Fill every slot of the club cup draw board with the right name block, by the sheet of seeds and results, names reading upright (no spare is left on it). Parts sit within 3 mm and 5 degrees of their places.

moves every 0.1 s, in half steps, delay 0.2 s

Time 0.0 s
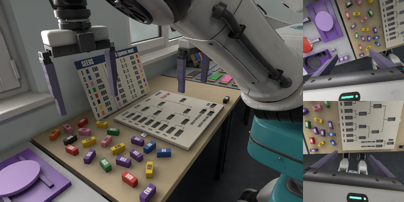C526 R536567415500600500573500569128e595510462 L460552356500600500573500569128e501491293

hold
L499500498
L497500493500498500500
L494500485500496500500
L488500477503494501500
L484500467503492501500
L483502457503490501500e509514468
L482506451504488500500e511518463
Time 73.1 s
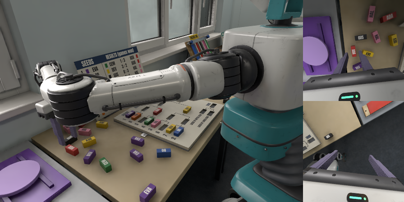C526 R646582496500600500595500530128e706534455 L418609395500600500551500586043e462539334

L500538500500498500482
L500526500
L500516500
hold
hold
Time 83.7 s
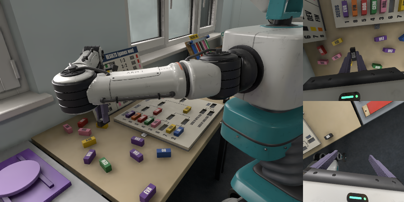C526 R646581496500600500595500530128e706534455 L450602418499600500583501445020e460538343

L628506521
L628510521500504496500
L628512521
L623512521499502498500e507508579
L601512515499502498500e510506572
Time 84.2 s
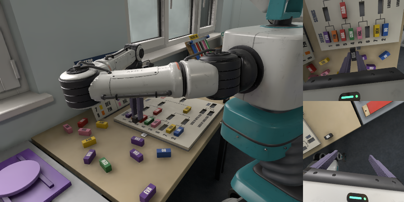C526 R646582496500600500595500530128e706534455 L485603424499600500582501442020e459540353

L572510512501502497500e511504552
L537514506
L514516503
L503512501
hold
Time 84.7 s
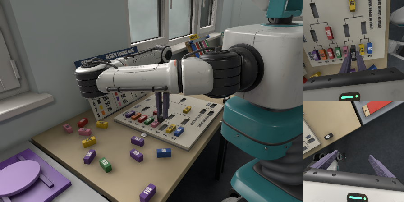C526 R646581496500600500595500530128e706533455 L509606428500600500581500441020e461542369

hold
hold
L500516500
L498530501499500503500
L498530501
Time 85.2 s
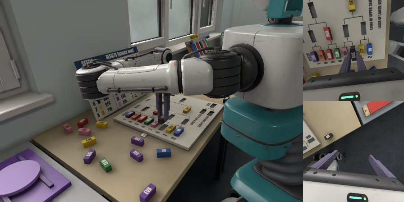C526 R646582496500600500595500530128e706533455 L509608428500600500581500441020e461543369

L500524500
L500520500
L500518500
L500516500
L499516498
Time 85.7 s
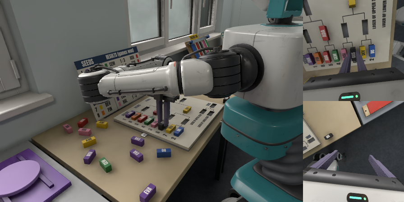C526 R646582496500600500595500530128e706533455 L509615428499600500581500441020e462546370

hold
hold
hold
L501500502500500500510
L501500502500500500508
L500500500
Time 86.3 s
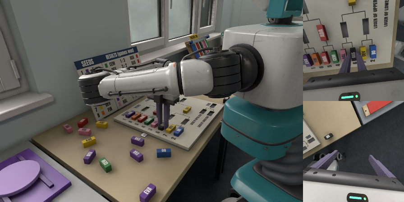C526 R646582496500600500595500530128e706533455 L509618428499600500581500441020e462547370

hold
L500496500
L500476500
L495452498500500500515
L474442485500496500500
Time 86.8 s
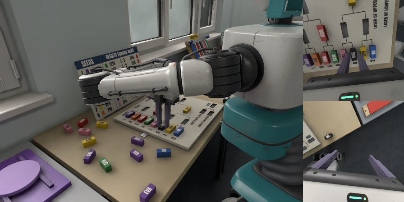C526 R646582496500600500595500530128e706533455 L509617428499600500581500441028e462547370

L451446470500492500500
L425462453499486498500
L404480440499484498500
L394490437500482500500
L394494437498482501500
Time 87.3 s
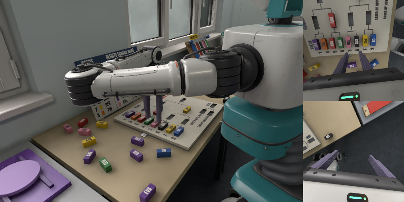C526 R646582496500600500595500530128e706533455 L496604420500600500585500448043e459541357

L396496437498482501500
L396500437500482500500
L394504437501482502500
L394506437499482503500
L394510437499482503500
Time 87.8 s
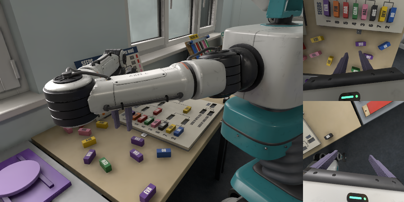C526 R646582496500600500595500530128e706533455 L467603402501600500593499463043e463537329

L399512438500482500500e517498463
L417512450500486500500e512502476
L441510466499490503500e506500489
L470512484e501498497
L493516499e499502503
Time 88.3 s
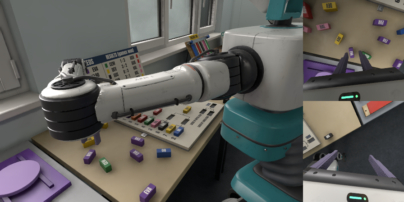C526 R646581496500600500595500530128e706534455 L441606387501600500597499477043e468535317

L502512506
hold
hold
hold
L502522499
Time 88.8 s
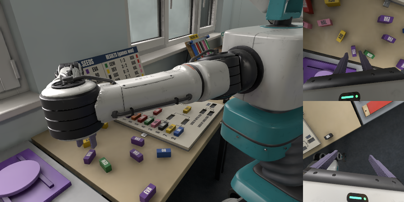C526 R646582496500600500595500530128e706534455 L439609386500600500598500479043e468535317

L502544499500502500500
L501548502
L501538502502500499482
L500526500
L500518500500500500500
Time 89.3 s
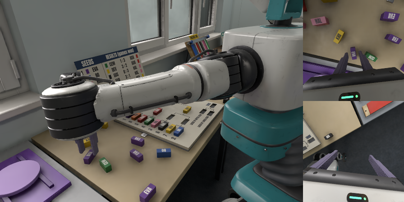C526 R646582496500600500595500530128e706534455 L439617386500600500597500478043e468536318

hold
hold
L500498500500500500475
hold
L500500500
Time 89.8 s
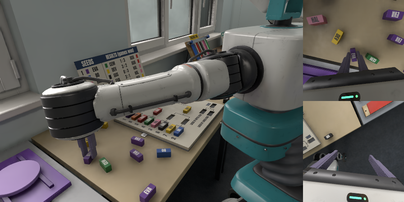C526 R646582496500600500595500530128e706534455 L439620386500600500598500478020e467536318

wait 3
L500466500
L502434504500496500500
L514428523500480500500
L527440545500458500500
L540462572500436500500
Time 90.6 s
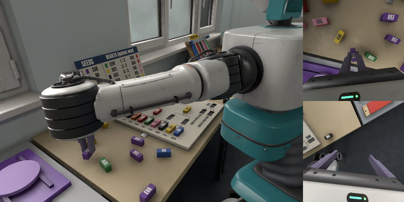C526 R646581496500600500595500530128e706534455 L439613386500600500598500479020e468535317

Re502500499 L550480590499420498500e471508572
L556490598499412498500e471504583
L554490599500410500500
L556496598500410500500
L556496598502410499500
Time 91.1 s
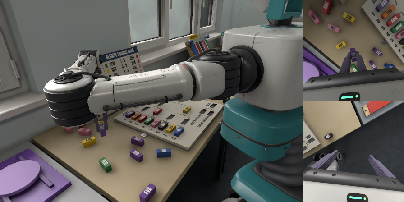C526 R646582496500600500595500530128e706534455 L451603406500600500592500540020e462537332

L555498596502410499500
L556500598502410499500
L556502598502410499500e509502600
L553504597500410500500e516502597
L553506597501410502500e524502600
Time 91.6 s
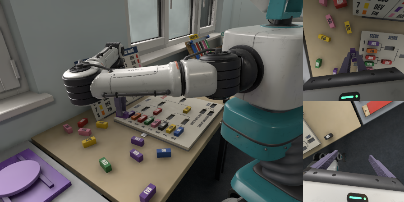C526 R646582496500600500595500530128e706534455 L466602433500600500531500595020e459540359

L556508598503410501500
L556508598503412501500
L554510595502414499500
L543510578503430501500
L529508555503450501500
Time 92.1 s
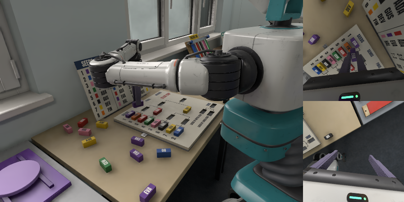C526 R646581496500600500595500530128e706534456 L481604461500600499449501586020e467541387

L513512527502472499500
L500516506
L497512499
hold
L499500498
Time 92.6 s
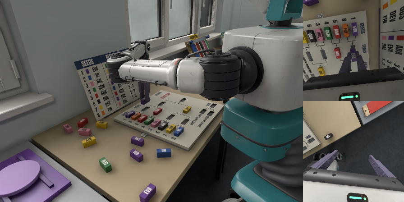C526 R646582496500600500595500530128e706534456 L488607473500600500419500559020e474543399

hold
hold
hold
L499516498
L497532497500498500500
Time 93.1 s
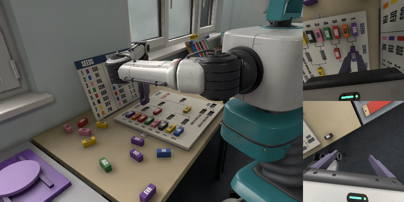C526 R646582496500600500595500530128e706534455 L487608473500600500419500559020e474543399

L497534497e499506498
L500524500e500502500
L500518500
L500518500
L500516500
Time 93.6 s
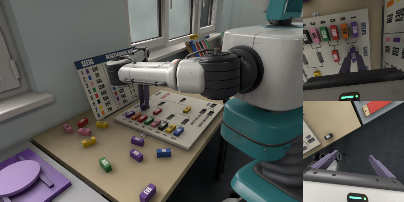C526 R646582496500600500595500530128e706534455 L487614472500600500419500558020e474545398

L500516500
L500510500
hold
L500500500
hold
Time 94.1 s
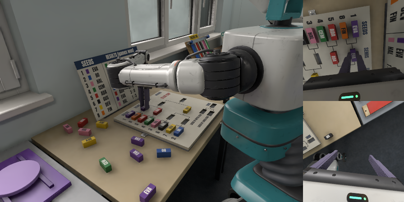C526 R646582496500600500595500530128e706534455 L487618472500600500419500559020e474547398

L500500500501500502510
L500500500500500500508
L500500500500500500500
hold
L500496500
L500474500
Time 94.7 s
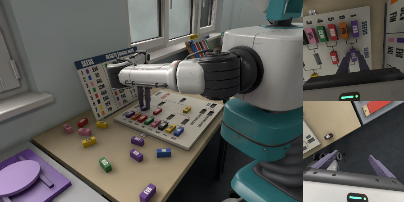C526 R646582496500600500595500530128e706534455 L487618472500600500419500559030e474547398

L497452497500502500515
L477440481498514501500
L452442463496530502500
L425460444495546504500
L407480432494558507500e464480439
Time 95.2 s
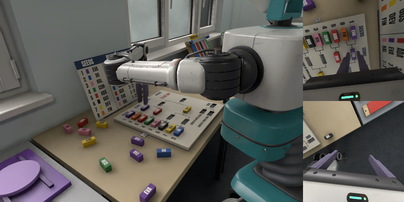C526 R646582496500600500595500530128e706534455 L484608470499600500424500565028e473544397

L398488430493564509500e467484436
L395490433493564509500e472484436
L394494437496564510500
L392498443497564510500
L390500448497564510500
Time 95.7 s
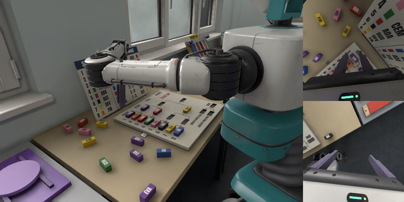C526 R646582496500600500595500530128e706534455 L457602452491600498470500595043e464538380

L389502451500564511500
L388504453502564510500
L387508456502564510500e493494451
L385510463502564510500
L389510468505562511500
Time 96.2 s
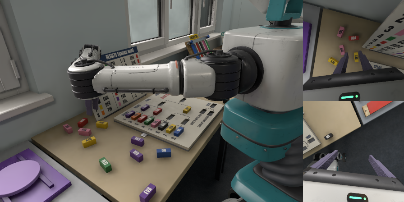C526 R646581496500600500595500530128e706534455 L427603437483598506530499596043e460539362

L409512473504550509500
L433508484503536507500
L462512498502520504500
L485516506
L496512506
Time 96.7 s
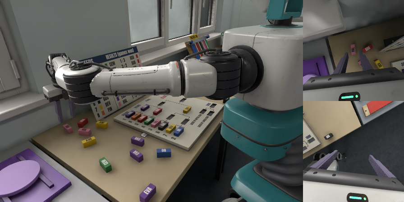C526 R646582496500600500595500530128e706534455 L402606430481597518569500573043e459539357

L499504503
hold
hold
L496522506500502500500
L491544510
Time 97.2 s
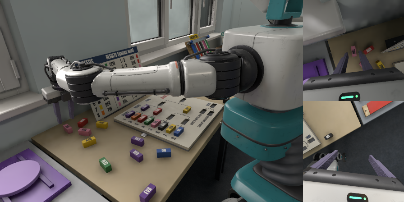C526 R646582496500600500595500530128e706534455 L401608431481597518569500572043e459540359

L491548510
L492538508500500500482
L496526506
L497518503
hold
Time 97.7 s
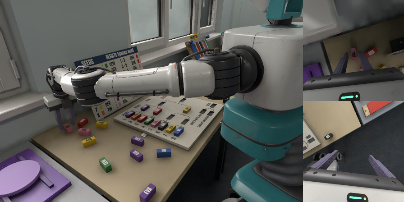C526 R646582496500600500595500530128e706534455 L399618433482597518570500571043e460544364

hold
L500500500500500500475
hold
hold
hold
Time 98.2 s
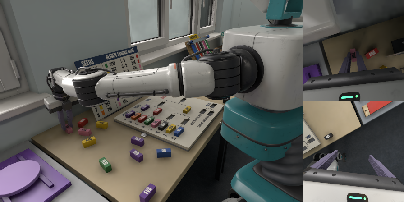C526 R646582496500600500595500530128e706534455 L399619433482597518570500571020e460545365

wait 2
L500468500
L505436502500502500500
L528426504500510500500e495466472
L557438507500520500500
L587460512500530500500
L610480515500538500500
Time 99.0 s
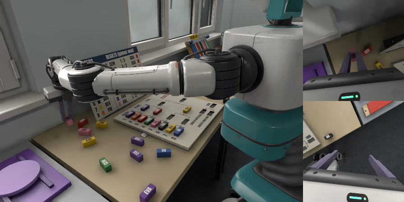C526 R646582496500600500595500530128e706534455 L403607434482597519574500567020e460541362

L619490516499540498500
L621494515498540496500
L621496515499542498500
L622496517501542497500e500496489
L621496515499542498500e499492498
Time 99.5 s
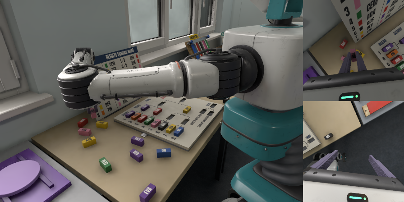C526 R646582496500600500595500530128e706534455 L434602438489597524593501538020e459539350

L622498517499542498500
L622502517499542498500
L619502516499542498500
L618504514499542498500
L620506513499542498500
